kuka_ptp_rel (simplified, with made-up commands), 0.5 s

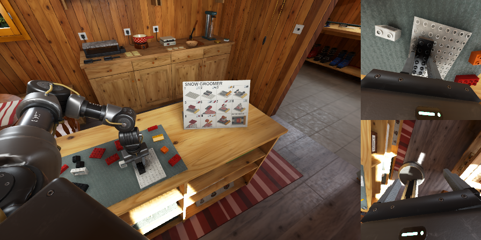R joints 136 41 -120 116 -78 31 159, 457 -307 381, 0 0 -100, 0 -100 0, 110. L joints 82 62 -115 115 -61 -17 16, 382 408 34, 1 0 -100, 83 -55 0, 30. Torso joints 788. Base. Head 28 42. Camera 121 37 691, 66 35 -67, 47 -88 0

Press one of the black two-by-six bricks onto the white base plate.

R: PTP_REL {A1 0.27, A2 0.23, A3 0.08, A4 0.33, A5 -0.09, A6 0.09, A7 0.11}
L: PTP_REL {A1 1.08, A2 0.72, A3 0.48, A4 1.45, A5 -1.48, A6 0.26, A7 0.89}
L: GRIP(19.6)
